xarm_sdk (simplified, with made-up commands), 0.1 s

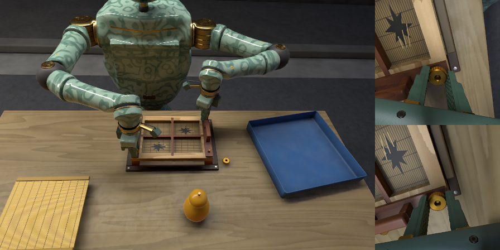R 526 -25 82, -1 0 -100, 99 -11 -1, 26. L 362 239 81, 1 0 -100, -87 50 0, 26. Base. Camera 1026 94 800, -65 7 -76, 5 100 5
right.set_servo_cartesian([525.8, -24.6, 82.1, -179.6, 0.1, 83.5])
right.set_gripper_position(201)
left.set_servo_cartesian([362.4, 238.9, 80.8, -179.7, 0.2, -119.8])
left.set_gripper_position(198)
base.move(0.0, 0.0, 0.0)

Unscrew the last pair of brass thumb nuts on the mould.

right.set_servo_cartesian([526.6, -25.4, 81.5, -180.1, 0.1, 113.3])
right.set_gripper_position(90)
left.set_servo_cartesian([362.6, 237.9, 81.2, -179.9, -0.5, -90.2])
left.set_gripper_position(95)
base.move(0.0, -0.2, 0.0)
